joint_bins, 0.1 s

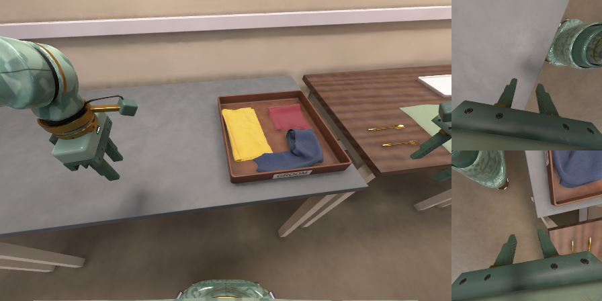R joints 120 90 -97 123 140 -125 -20, 371 -421 188, 0 0 -100, 99 13 0, 44. L joints 122 62 -106 132 131 -104 24, 384 246 163, 0 0 -100, -98 -22 0, 40. Torso joints 258. Base. Head 0 52. Camera 175 0 486, 62 0 -79, 0 -100 0

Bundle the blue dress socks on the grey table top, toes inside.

122 115 125 123 117 142 134 108 128 128 128 127 128 128 127 93 128 128 128 128 128 128
